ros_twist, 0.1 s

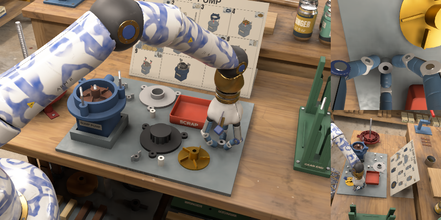R 519 -366 827, 0 0 -100, 49 87 0, 21, tips 0 -19 146, 16 9 145, -16 9 146. Base. Camera -247 -452 1530, 75 24 -62, 31 -95 1

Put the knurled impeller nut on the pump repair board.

twist: {linear: {x: 0.001, y: -0.001, z: 0.017}, angular: {x: 0.00, y: 0.00, z: 0.00}}
gripper: {position: 0.034}
thumb: {thumb_x: 0.000, thumb_y: -0.015, thumb_z: 0.000}
index: {index_x: 0.015, index_y: 0.003, index_z: 0.000}
middle: {middle_x: -0.023, middle_y: 0.012, middle_z: 0.000}
cmd_vel: {linear: {x: 0.000, y: 0.000}, angular: {z: 0.00}}
